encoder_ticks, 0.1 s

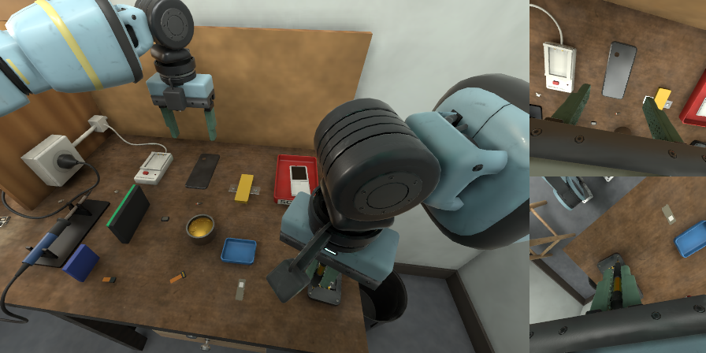R joints 130 23 -84 123 98 -94 124, 376 -46 88, -1 1 -100, 39 92 0, 12. L joints 136 30 -93 69 98 -95 39, 641 226 117, -1 0 -100, 1 -100 0, 76. Torso joints 268. Base. Head 8 45. Camera 236 11 411, 70 10 -71, 14 -99 0
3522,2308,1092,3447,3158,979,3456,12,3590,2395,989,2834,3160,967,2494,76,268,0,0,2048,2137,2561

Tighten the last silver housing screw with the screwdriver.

3514,2308,1100,3448,3153,974,3159,0,3590,2395,988,2833,3160,968,2494,76,268,0,0,2048,2137,2561
